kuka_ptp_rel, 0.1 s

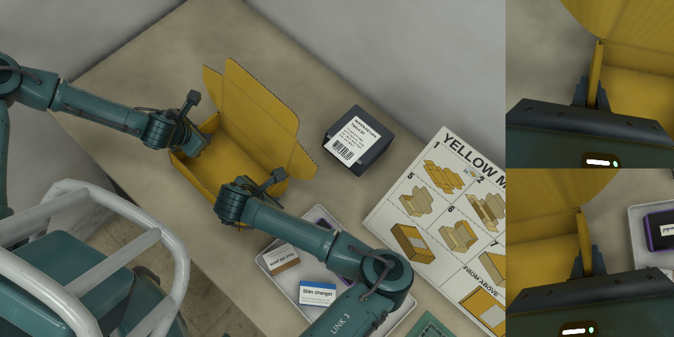R joints 76 23 -99 110 -138 93 -74, 461 -79 26, 51 -19 -84, -28 -96 4, 10. L joints 99 36 -125 106 49 -45 72, 533 136 27, 54 -14 -83, -34 -94 -6, 12. Torso joints 399. Base. Camera 63 -200 1072, 39 17 -91, 46 -89 3

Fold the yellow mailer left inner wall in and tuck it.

R: PTP_REL {A1 -0.05, A2 0.06, A3 0.03, A4 -0.13, A5 0.04, A6 -0.22, A7 -0.06}
R: GRIP(25.2)
L: PTP_REL {A1 -0.13, A2 -0.01, A3 0.02, A4 -0.05, A5 -0.14, A6 0.01, A7 0.10}
L: GRIP(16.3)
